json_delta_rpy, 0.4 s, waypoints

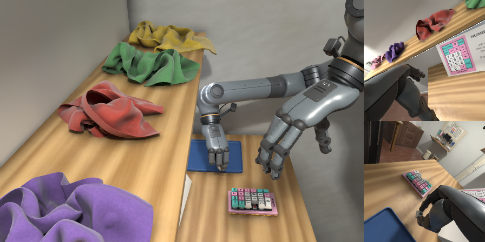R 430 -446 60, -1 -2 -100, 16 99 -2, 3, tips 17 32 123, 25 60 125, 6 44 72, -13 40 65. L 499 0 392, 0 0 -100, -100 0 0, 96, tips 17 13 122, 29 -106 123, 6 -107 125, -18 -107 121. Camera 825 399 715, -27 -84 -47, -95 32 -3

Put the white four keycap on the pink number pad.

{"right": {"position": {"x": -16.7, "y": 124.6, "z": 3.4}, "rotation": {"roll": -7.4, "pitch": -1.2, "yaw": -20.7}, "grip": 0.00, "thumb": {"thumb_x": 0.6, "thumb_y": 2.1, "thumb_z": -0.5}, "index": {"index_x": -0.7, "index_y": -2.5, "index_z": 0.2}, "middle": {"middle_x": 0.0, "middle_y": 0.0, "middle_z": -0.1}, "ring": {"ring_x": 0.0, "ring_y": 0.0, "ring_z": 0.4}}, "left": {"position": {"x": 0.3, "y": 0.4, "z": -0.1}, "rotation": {"roll": 0.0, "pitch": -0.1, "yaw": 0.1}}}
